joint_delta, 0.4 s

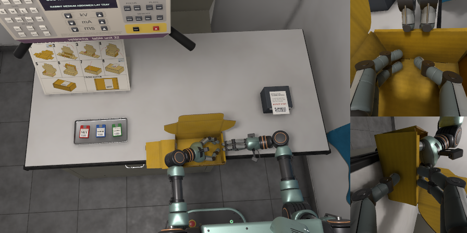R joints 8 1 79 74 -90 -94, 456 -21 857, -2 95 -30, -1 30 95, 29, tips 0 -24 146, 12 22 146, -12 22 147. L joints -3 -5 93 56 -72 -5, 470 18 825, 31 -83 -48, -95 -22 -23, 18, tips 0 17 145, 12 -18 147, -12 -18 147. Torso joints 738. Base. Camera 127 236 2234, 33 -2 -94, -5 -100 1

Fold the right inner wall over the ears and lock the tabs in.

R502496482514503487501t500500500i500500501m500499500 L498487501491504502507t500506502i500500500m500500500 B500500500
